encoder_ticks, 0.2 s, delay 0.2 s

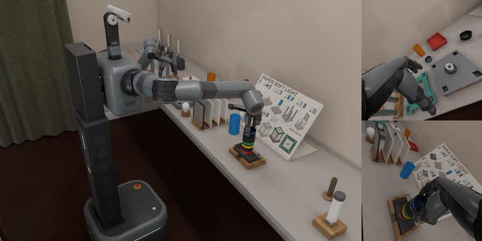R joints 88 122 -100 100 136 -55 -54, 437 -549 162, 0 0 -100, 83 55 0, 48, tips 17 15 124, 26 79 125, 6 80 125, -13 42 57. L joints 14 22 -11 143 14 -115 29, 457 208 170, 0 0 -100, -100 0 0, 96, tips 17 13 122, 29 -106 123, 6 -107 125, -18 -107 121. Torso joints 593. Base. Camera -454 -1362 902, 47 72 -51, 84 -54 0
3045,3438,913,3183,3592,1427,1436,48,17,15,124,26,79,125,6,80,125,-13,42,57,2209,2293,1919,3676,2207,738,2378,96,17,13,122,29,-106,123,6,-107,125,-18,-107,121,593,0,0,2048

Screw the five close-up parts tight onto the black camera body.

2839,3535,1035,3409,3198,1678,2139,33,18,41,118,25,65,123,6,64,121,-13,42,56,2212,2293,1917,3675,2206,736,2380,96,17,13,122,29,-106,123,6,-107,125,-18,-107,121,592,0,0,2048
